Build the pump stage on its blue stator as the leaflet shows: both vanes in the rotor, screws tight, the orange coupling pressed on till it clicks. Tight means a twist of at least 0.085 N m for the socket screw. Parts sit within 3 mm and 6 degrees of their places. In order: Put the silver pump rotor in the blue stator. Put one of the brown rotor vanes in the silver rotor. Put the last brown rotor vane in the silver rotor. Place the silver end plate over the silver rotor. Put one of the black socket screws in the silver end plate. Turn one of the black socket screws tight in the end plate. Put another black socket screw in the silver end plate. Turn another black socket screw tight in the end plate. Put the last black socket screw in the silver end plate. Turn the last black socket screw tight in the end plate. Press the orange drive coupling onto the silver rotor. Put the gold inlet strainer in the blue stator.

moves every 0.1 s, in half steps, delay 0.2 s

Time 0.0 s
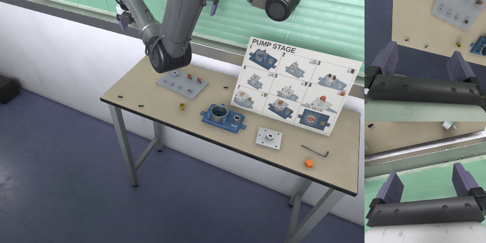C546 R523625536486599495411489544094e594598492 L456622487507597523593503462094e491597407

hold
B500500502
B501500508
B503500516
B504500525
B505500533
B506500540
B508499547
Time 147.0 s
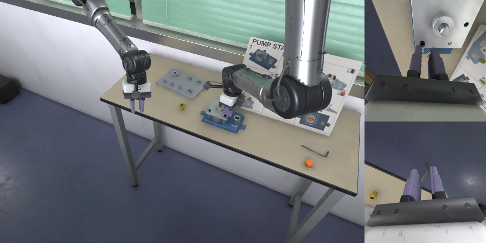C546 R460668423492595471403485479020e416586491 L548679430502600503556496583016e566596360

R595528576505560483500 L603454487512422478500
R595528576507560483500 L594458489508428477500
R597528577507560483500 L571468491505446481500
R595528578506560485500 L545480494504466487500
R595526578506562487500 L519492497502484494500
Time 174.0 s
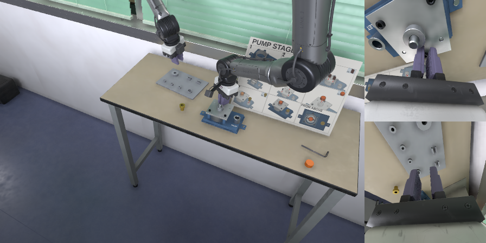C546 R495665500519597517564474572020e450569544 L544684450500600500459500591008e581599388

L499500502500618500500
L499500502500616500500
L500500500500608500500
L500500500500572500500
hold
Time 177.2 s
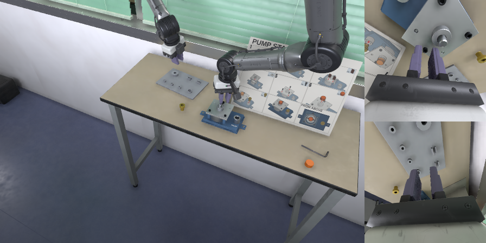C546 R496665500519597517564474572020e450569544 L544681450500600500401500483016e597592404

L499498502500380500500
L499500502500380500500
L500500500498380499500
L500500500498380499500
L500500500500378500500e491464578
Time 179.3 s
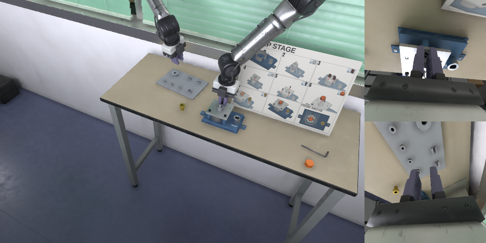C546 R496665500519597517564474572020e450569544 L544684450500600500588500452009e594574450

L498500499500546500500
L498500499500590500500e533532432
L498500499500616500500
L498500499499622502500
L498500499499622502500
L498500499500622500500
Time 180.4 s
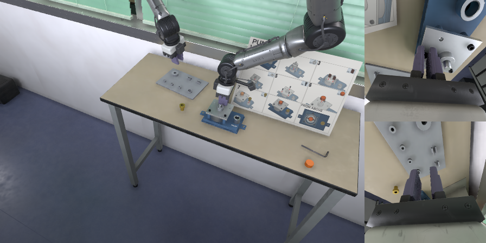C546 R496665500519597517564474572020e450569544 L544685450500600500450500413009e600587420

L499500502500622500500e467528426
L499500502500622500500
L499500502500622500500
L499500502500622500500
L499500502500622500500
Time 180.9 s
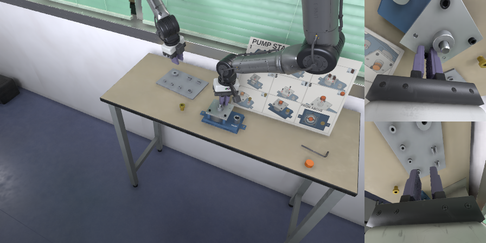C546 R495665500519597517564474572020e450569544 L544685450500600499400500503009e593595401

L499500502500622500500
L499500502501620498500
L499500502501620498500
L499500502500620500500
L500500500500620500500
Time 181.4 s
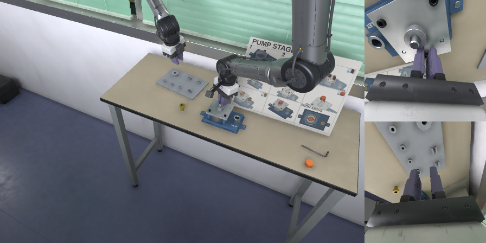C546 R496665500519597517564474572020e450569544 L544685450500600499456500590009e580599388

L500500500500620500500
L500500500500622500500
L500500500500614500500
L500500500500574500500
hold
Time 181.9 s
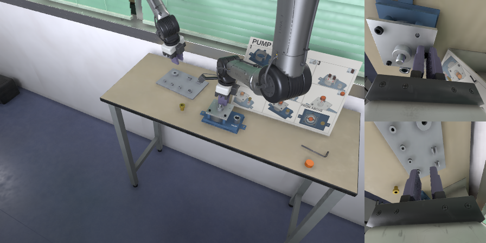C546 R496665500519597517564474572020e450569544 L544685450500600500558501582009e563602379

hold
hold
L500500500500500500510
L500500500501500498507
hold
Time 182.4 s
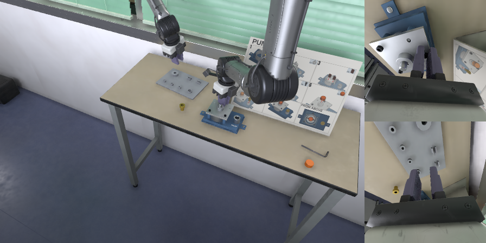C546 R496665500519597517564474572020e450569544 L544685450499600500581501559009e556602378

hold
L500498500
L500486500
L500474500499492502500
L500478500499452502500
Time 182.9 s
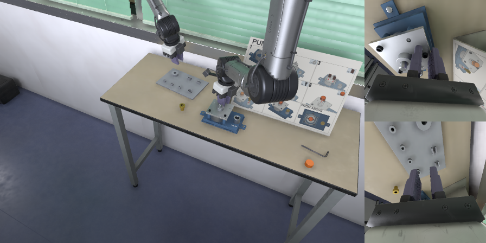C546 R496665500519597517564474572020e450569544 L544684450500600500581500559016e556602378

L500492500500408500500
L502500501500384500500
L500500500500380500500
L500500500500380500500
L500500500500378500500
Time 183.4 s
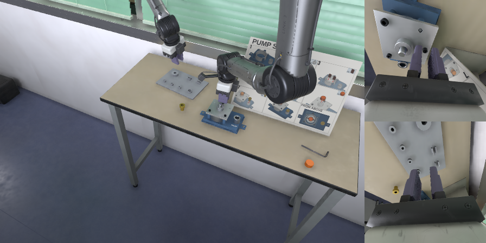C546 R496665500519597517564474572020e450569544 L544681450500600500530500596016e567601379

L502500501499378502500
L500500500499380502500
L500500500500380500500
L500500500500380500500
L499500502500378500500
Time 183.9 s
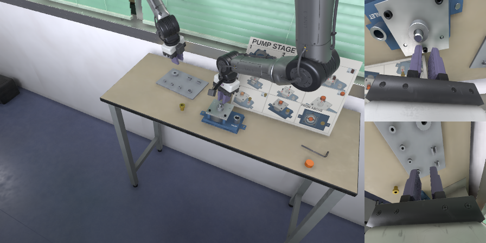C546 R496665500519597517564474572020e450569544 L544681450500600500430500572016e585598389

L499500502499378502500
L500500500498380501500
L502500501498380499500
L500500500500380500500
L498498501500380500500
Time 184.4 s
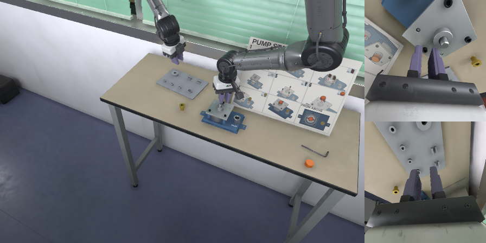C546 R496665500519597517564474572020e450569544 L544681450500600500404500473016e597592404

L500498500500380500500e519470567
L500500500500378500500
L500500500499378502500
L499500502499380502500
L499498502500380500500
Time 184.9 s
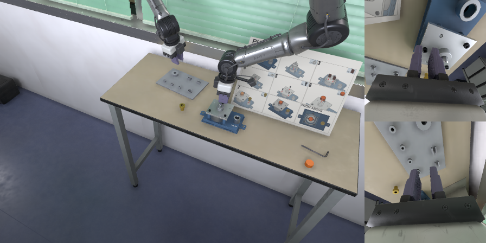C546 R496665500519597517564474572020e450569544 L544681449500600500479500402016e602585422

L498500499500380500500
L500500500500380500500e475462582
L502502501498386499500
L500514500498426499500
L500524500
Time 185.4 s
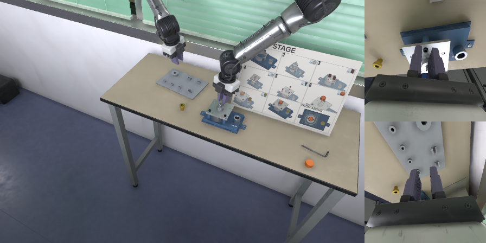C546 R496665500519597517564474572020e450569544 L544681450500600500575501434016e599575444

L499520496500496500500
hold
hold
L499500502
L500500500500502500484
hold
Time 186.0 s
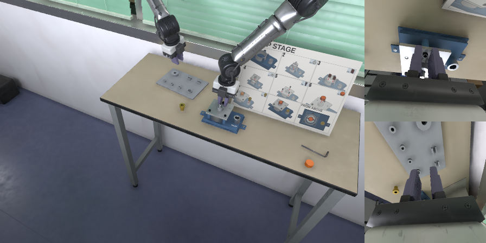C546 R496665500519597517564474572020e450569544 L544685450500600500588500453016e594574449

L500500500
hold
hold
hold
L500500500500508500500
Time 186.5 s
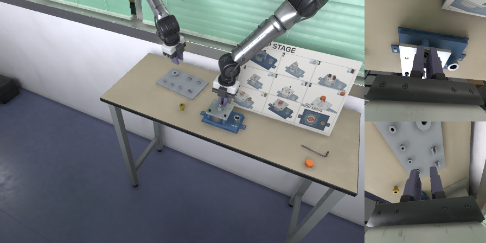C546 R496665500519597517564474572020e450569544 L544685450500600500588500452009e594574449

L500500500500546500500
L500500500500590500500e529532433
L500500500500616500500
L500500500500622500500
L500500500500622500500
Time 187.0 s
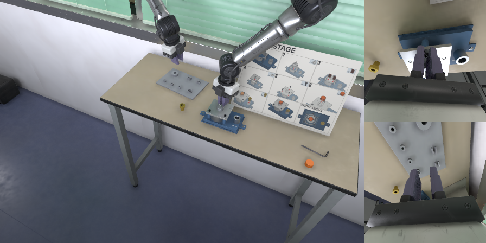C546 R496665500519597517564474572020e450569544 L544685450500600500561500421009e597577443

L499500502500622500500
L500500500500620500500
L500500500500620500500
L500500500500622500500
L500500500500622500500
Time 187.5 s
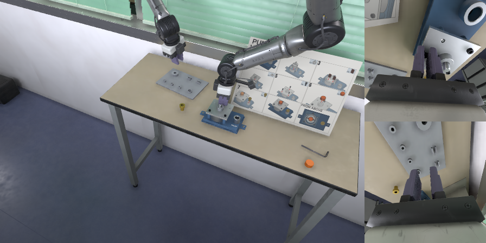C546 R496665500519597517564474572020e450569544 L544685450500600500459500409009e600586422

L500500500500622500500e471530425
L500500500500620500500
L500500500500620500500
L500500500500620500500
L500500500500620500500
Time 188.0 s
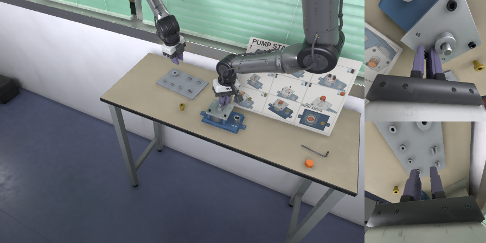C546 R495665500519597517564474572020e450569544 L544685450500600500400500493009e594594404

L499500502500620500500
L499500502500620500500
L499500502500622500500
L499500502500622500500
L499500502500620500500
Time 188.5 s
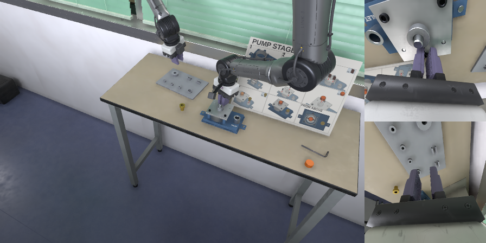C546 R496665500519597517564474572020e450569544 L544685450500600500446500584009e583599390

L499500502500620500500
L499500502500620500500
L499500502500620500500
L499500502500614500500
L500500500501574498500
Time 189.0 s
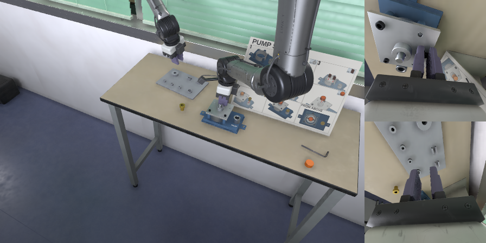C546 R496665500519597517564474572020e450569544 L544685450500600500548501588009e566601380

hold
hold
hold
L500500500500500500510
L500500500500500500507
hold
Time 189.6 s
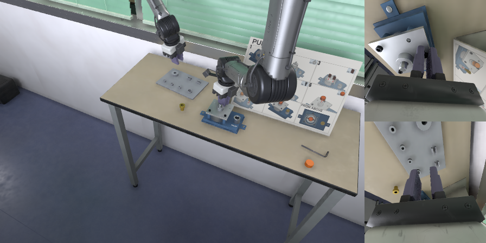C546 R496665500519597517564474572020e450569544 L544685450500600500581500559009e555602378

hold
hold
hold
L500492500
L500478500
L500476500500474500500
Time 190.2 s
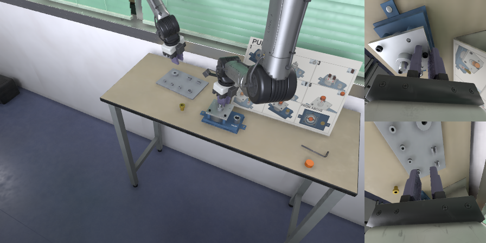C546 R496665500519597517564474572020e450569544 L544685450500600500581500559016e555602378

L499486502500428500500
L501496502500392500500
L502500501500380500500
L501500498499378502500
L500500500499378502500
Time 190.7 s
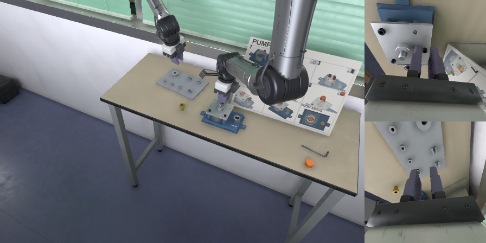C546 R496665500519597517564474572020e450569544 L544681450500600500549500587016e564601378

L500500500499378502500
L500500500500378500500
L500500500500380500500
L502500501500380500500
L500500500500378500500
